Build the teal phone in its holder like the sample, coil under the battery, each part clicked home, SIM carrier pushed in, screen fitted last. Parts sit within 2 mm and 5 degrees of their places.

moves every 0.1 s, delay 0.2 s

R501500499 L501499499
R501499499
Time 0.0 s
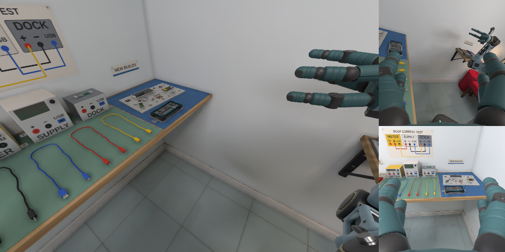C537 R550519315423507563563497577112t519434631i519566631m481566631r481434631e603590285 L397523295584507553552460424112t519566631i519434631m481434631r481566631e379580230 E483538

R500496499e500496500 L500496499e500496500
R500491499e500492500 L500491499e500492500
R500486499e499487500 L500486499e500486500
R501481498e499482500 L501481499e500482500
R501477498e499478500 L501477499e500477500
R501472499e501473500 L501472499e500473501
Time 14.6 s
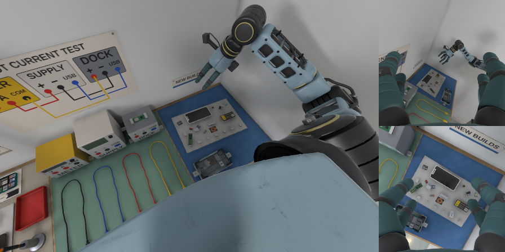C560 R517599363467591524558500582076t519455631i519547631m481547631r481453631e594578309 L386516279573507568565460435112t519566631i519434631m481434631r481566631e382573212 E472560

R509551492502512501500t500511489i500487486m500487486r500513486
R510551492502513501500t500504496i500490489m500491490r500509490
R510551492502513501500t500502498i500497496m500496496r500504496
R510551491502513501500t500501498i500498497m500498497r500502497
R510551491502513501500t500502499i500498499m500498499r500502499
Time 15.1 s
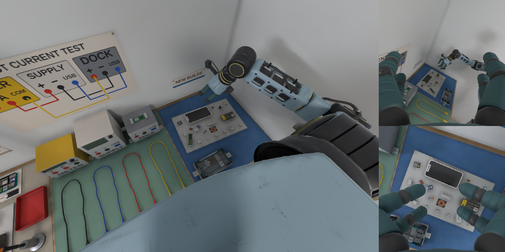C560 R520620360470591530570499572038t519473611i519528613m481528613r481472613e598584299 L386516279573507568565460435112t519566631i519434631m481434631r481566631e382573212 E472560

R510551491503513501500t500506497i500492496m500492496r500508496
R510551491503513501500t500502499i500497499m500497499r500503499
R509551492503512502500t500499500i500501500m500501500r500499500
R509552492503511502500e492518477
R508552493502510502500e490518479
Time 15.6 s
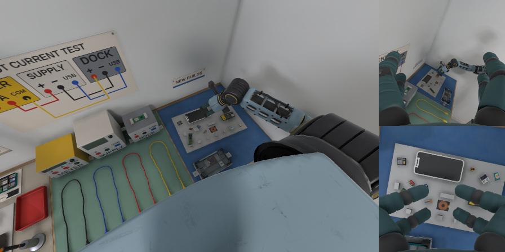C560 R524642357475589538582499557028t519478609i519522609m481522609r481478609e598591288 L386516280573507568565460435112t519566631i519434631m481434631r481566631e382573212 E472560

R507551493502509502500e487517481
R506546495502508501500e486516484
R504539495502506501500
R503530496
R502521498
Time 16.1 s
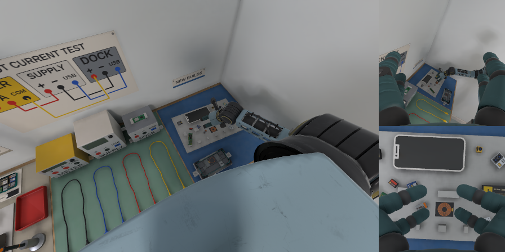C560 R527664355478587544589500545034t519475610i519525610m481525610r481475610e593599279 L386516280573507569565460435112t519566631i519434631m481434631r481566631e381573212 E472560

R502512499
hold
R501501499
hold
hold
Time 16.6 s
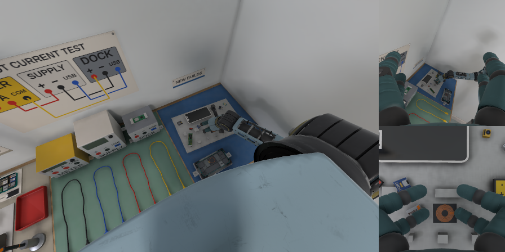C560 R528673355479587545591500542034t519475610i519525610m481525610r481475610e590602277 L386516280573507569565460435112t519566631i519434631m481434631r481566631e382573212 E472560

hold
hold
R500500501
hold
hold
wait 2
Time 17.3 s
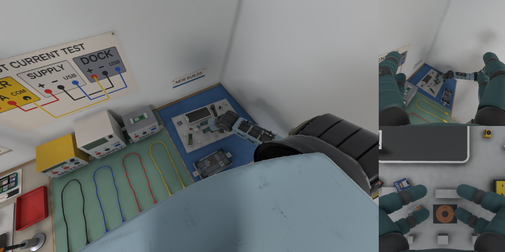C560 R528673355479587545591500542034t519475610i519525610m481525610r481475610e590602277 L386516280573507569565460435112t519566631i519434631m481434631r481566631e382573212 E472560

R503503501
R505507502
R505510502
R503511501
R502510500
R501508499
hold
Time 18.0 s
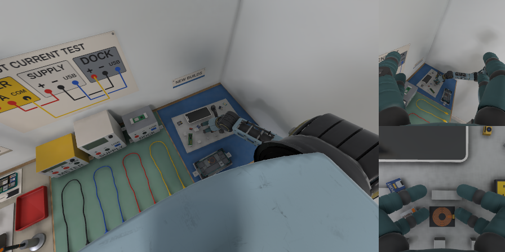C560 R529676356479587545591500542034t519475610i519525610m481525610r481475610e589602277 L386516280573507569565460435112t519566631i519434631m481434631r481566631e382573212 E472560

hold
hold
Rr500499501
hold
hold
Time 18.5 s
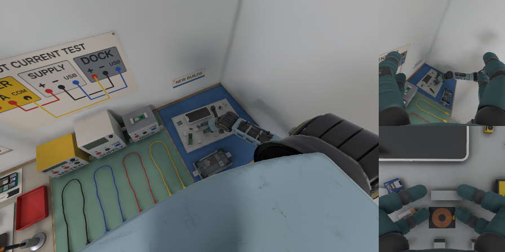C560 R529677356480587545591500542034t519475610i519525610m481525609r481475609e589603278 L386516280573507569565460435112t519566631i519434631m481434631r481566631e382573213 E472560

Rt500504499i500497499m500496500r500505500
hold
Rt500504500i500497499m500495500
Rt500505500i500494500r500505500
Rt500505500i500495500r500505500
Rt500505500i500495500m500499500r500505500
Rt500505500i500495500r500505500
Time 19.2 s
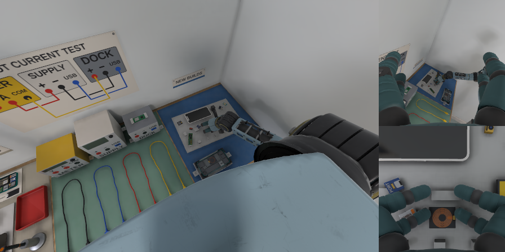C560 R529677356480587545591499542024t519481609i519521609m481525609r481477609e589603279 L386516280573507569565460435112t519566631i519434631m481434631r481566631e382573213 E472560

Rt500505500i500495500r500505500
R502506499t500505500i500495500r500505500
Rt500505500i500495500r500505500
Rt500505500i500495500r500500501
Rt500505500i500495500m500500501
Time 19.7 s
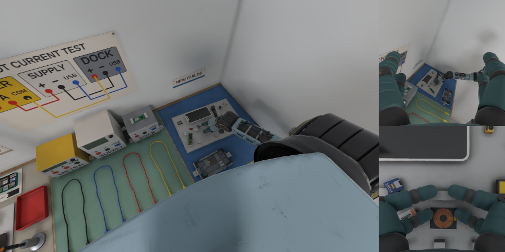C560 R529677356480587545591499542009t519488609i519514609m481525609r481480609e589603278 L386516280573507569565460435112t519566631i519434631m481434631r481566631e382573213 E472560

Rt500505500i500495500
Rt500504500i500495500r500499501
Rt500500499i500499499m500499500r500500501
Rt500502498i500497497m500495499r500504499
Ri500497497
Ri500496498m500494499r500505499
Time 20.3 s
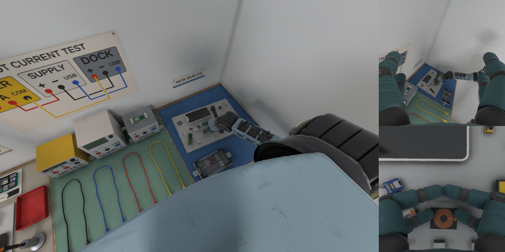C560 R529677356480587545591499542000t519494609i519508609m481524609r481481608e589603278 L386516280573507569565460435112t519566631i519434631m481434631r481566631e382573213 E472560

Ri500498499m500496499r500504499
hold
hold
hold
hold
Rt500501499
hold
hold
hold
hold
hold
Rt500500499
Ri500499498
hold
Rt500501500i500499499
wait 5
Ri500498499
hold
hold
Rt500502499
Ri500498499
hold
hold
Rt500501500
hold
hold
hold
hold
R501504498
R501501498
R501497499
R501493499
R501489499r500503499
R501488499
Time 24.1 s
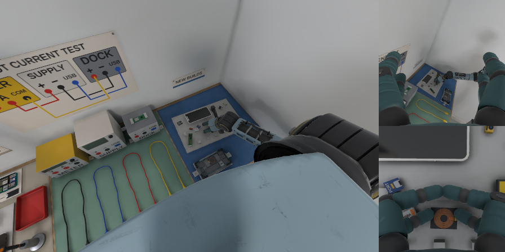C560 R529676356480587545591499542000t519495609i519508609m481524609r481481609e589603278 L386516280573507569565460435112t519566631i519434631m481434631r481566631e382573212 E472560

R501490499t500500499
hold
Ri500499499
Ri500499499
R501500499
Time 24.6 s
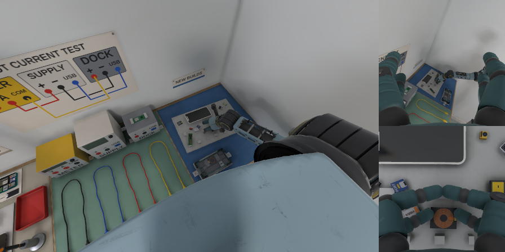C560 R529673356479587545591500542000t519494609i519508609m481524609r481481609e590602277 L386516280573507569565460435112t519566631i519434631m481434631r481566631e382573212 E472560

hold
Rt500501500i500498499
hold
hold
Rt500502499
Ri500498499
hold
hold
hold
hold
hold
Rt500501500
hold
Ri500499499
Rt500501499
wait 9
Ri500498499
hold
hold
R501496497500496497500
R501492492499490493500
R500489486498480487500e514484518
R500489481497472483500
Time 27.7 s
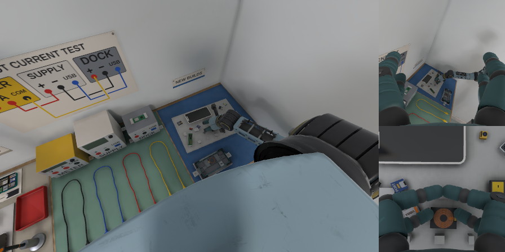C560 R529672355479587545590499543000t519495609i519508609m481524609r481481609e591601277 L386516280573507569565460435112t519566631i519434631m481434631r481566631e382573212 E472560

R500488477495463479500
R500489472493456477500
R500490469492450476500
R501491467491448477500
R501492467489446479500
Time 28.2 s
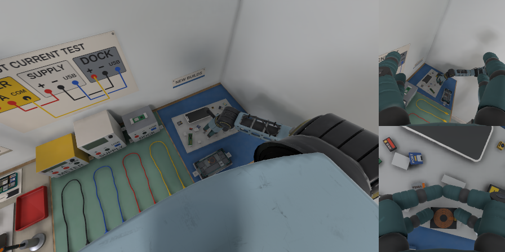C560 R529668347485593534563482576000t519495609i519508609m481524609r481481609e596594286 L386516280573507569565460435112t519566631i519434631m481434631r481566631e381573212 E472560

R501493467488446481500
R500494467486445484500
R500495467485445486500
R500496467484444489500
R500497468483444491500
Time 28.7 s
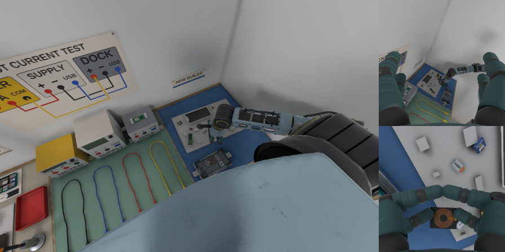C560 R529665333497599513487487598000t519495609i519508609m481524609r481481609e597587297 L386516280572507569565460435112t519566631i519434631m481434631r481566631e382573212 E472560

R499497468481445494500
R499498467480445496500
R499498467479446499500
R499499467478446501500
R500500468476447504500
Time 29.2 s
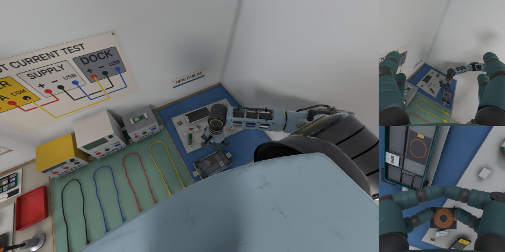C560 R529664320508599490420512558000t519495609i519508609m481524609r481481609e594586302 L386516280572507569565460435112t519566631i519434631m481434631r481566631e382573212 E472560

R500502468475448506500
R500503470476452507500
R500504474479459508500
R500506479483468507500
R500507485487477506500
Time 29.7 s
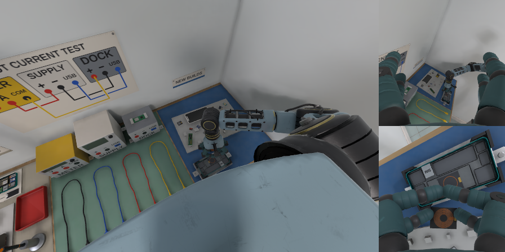C560 R529664306520593469403514481000t519495609i519508609m481524609r481481609e589589305 L386516280572507569565460435112t519566631i519434631m481434631r481566631e382573212 E472560

R500506490492485504500
hold
R501501498
hold
hold
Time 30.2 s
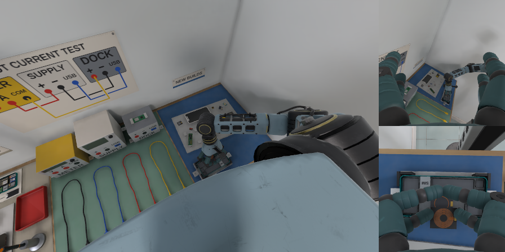C560 R529666299525588460414501448000t519495609i519508609m481524609r481481609e585592305 L386516280572507569565460435112t519566631i519434631m481434631r481566631e382573212 E472560

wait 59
R503502497499500500500
R504504495
R506506494
R507507494
R507507493
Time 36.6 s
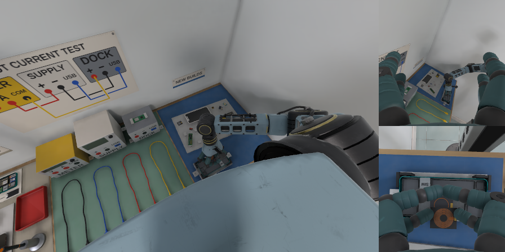C560 R529667299525588459414500448000t519495609i519508609m481524609r481481609e586592305 L386516280573507569565460435112t519566631i519434631m481434631r481566631e382573212 E472560

R506507493499501500500
R504506495
R503506498
R502505499
R501504499
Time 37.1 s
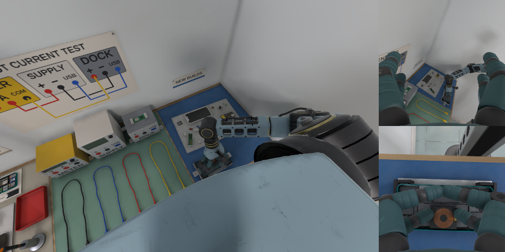C560 R531670296525587458414500449000t519495609i519508609m481524609r481481609e587592304 L386516280573507569565460435112t519566631i519434631m481434631r481566631e382573212 E472560

hold
hold
hold
hold
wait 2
R501500500
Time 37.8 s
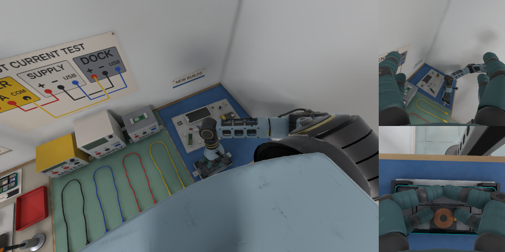C560 R532671296525587458414500449000t519495609i519508609m481524609r481481609e586592303 L386516280573507569565460435112t519566631i519434631m481434631r481566631e382573212 E472560

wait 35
Ri500499499
hold
hold
hold
hold
hold
hold
Ri500498499
hold
Rt500498500i500500499r500502499
Rt500490501i500508501m500498500r500499500
Rt500482501i500516501m500501500r500495500
Rt500482501i500517501m500502501r500494501
Rt500488500r500495500
Rt500495500i500506500
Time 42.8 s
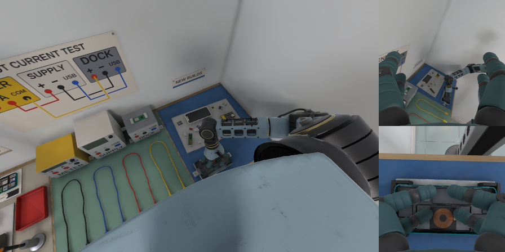C560 R532671296525587458414500449018t519482610i519517610m481524609r481478609e586592304 L386516280573507569565460435112t519566631i519434631m481434631r481566631e382573212 E472560

Rr500499500
hold
R501498499
R501496499
R501494499
R501492500
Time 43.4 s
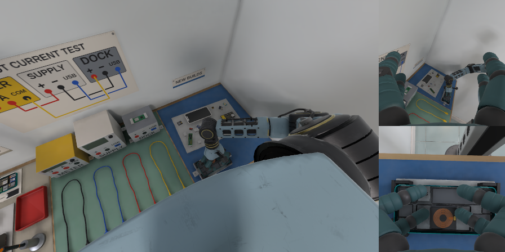C560 R532671296525587458414500449034t519475610i519525610m481526610r481475610e586592304 L386516280573507569565460435112t519566631i519434631m481434631r481566631e382573212 E472560

R501493500
R501495500
hold
hold
hold
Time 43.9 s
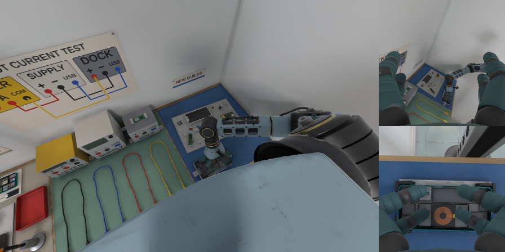C560 R532669296525587458414500449035t519475610i519525610m481526610r481475610e587591304 L386516280573507569565460435112t519566631i519434631m481434631r481566631e382573212 E472560

Rt500504499i500496499m500496499r500504499
hold
Rt500504499r500505499
Rt500505500i500495500m500495500r500505500
Rt500505500i500495500m500495500r500505500
Rt500505500i500495500m500495500r500505500
Rt500505500i500495500m500495500r500505500
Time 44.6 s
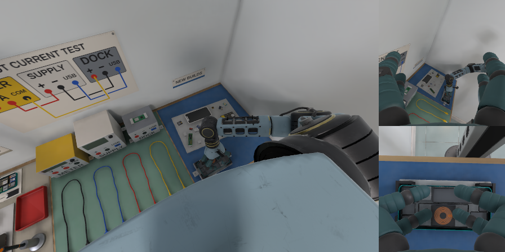C560 R532668296525587458414500449027t519479609i519522609m481522609r481479609e587591304 L386516280573507569565460435112t519566631i519434631m481434631r481566631e382573212 E472560

Rt500505500i500495500m500495500r500505500
Rt500505500i500495500m500495500r500505500
Rt500505500i500495500m500495500r500505500
Rt500505500i500495500m500495500r500505500
Rt500505500i500495500m500495500r500505500
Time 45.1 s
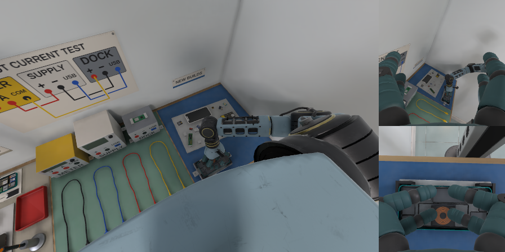C560 R532668296525587458414500449011t519487609i519514609m481514609r481486609e587591304 L386516280573507569565460435112t519566631i519434631m481434631r481566631e382573212 E472560

Rt500505500i500495500m500495500r500505500
Rt500504500i500495500m500495500r500505500
R501501499t500501500i500499500m500499500r500501500
R500506498500502499500t500502498i500497498m500497498r500503498
R499511497499503499500t500502498
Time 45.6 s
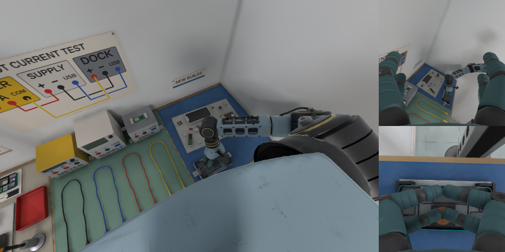C560 R532668296525587458414500449000t519494609i519508609m481508609r481493609e587591304 L386516280573507569565460435112t519566631i519434631m481434631r481566631e382573212 E472560

R499512498499503499500
R500511498t500502499r500502499
R501509499
R502510499
R502512499
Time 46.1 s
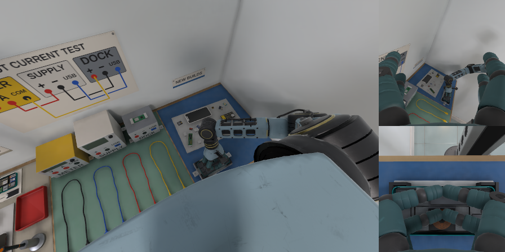C560 R531672296525587456413500451000t519495609i519507609m481506608r481494608e586593303 L386516280573507569565460435112t519566631i519434631m481434631r481566631e382573212 E472560

R502514499
R502515499t500501499m500499502r500501502
R502514500
hold
R502511501m500500504
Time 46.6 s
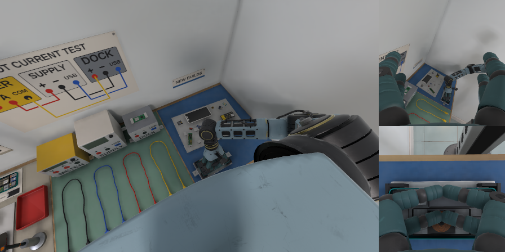C559 R531673296524588458412500452000t519495609i519507609m481506605r481494605e586594304 L386516280573507569565460435112t519566631i519434631m481434631r481566631e382573214 E472560

R502507502
R502501502
R501495503
R501490503t500501499i500498498m500500504
R499484504r500500502
